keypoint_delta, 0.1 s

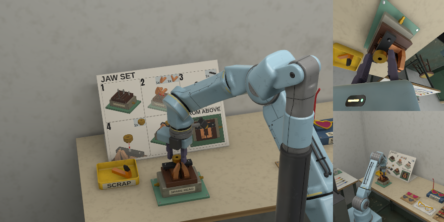R 6 950 1365, 0 100 -1, 83 -1 -56, 38. Base. Camera 1877, -2 50 87, 100 4 0

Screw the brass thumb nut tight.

R503500508491500476509500524
